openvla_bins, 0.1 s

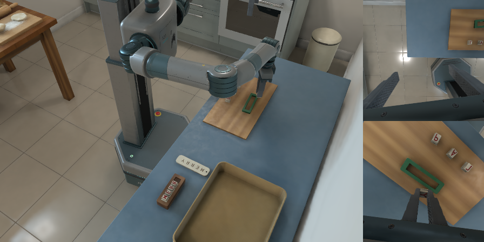R 373 -136 1488, 2 67 74, 0 -74 67, 19. L 363 -578 1573, 1 67 74, -37 69 -62, 128. Base. Camera 1890, -1 -67 -74

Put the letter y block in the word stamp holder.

117 137 120 128 138 139 19 128 128 128 128 128 128 255 128 128 128
